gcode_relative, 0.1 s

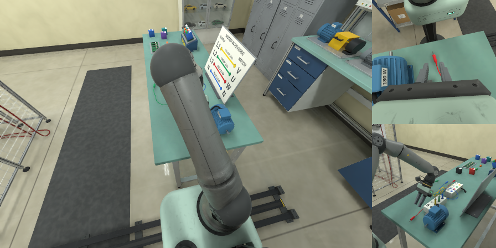R 415 -18 97, -62 6 -78, 12 99 -2, 28. Camera 5 134 652, 58 -13 -80, -22 -98 0

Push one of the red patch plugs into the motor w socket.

G91 G1 X-0.4 Y-0.4 Z-6.8 A0.1 B0.2 C0.2 S27.7
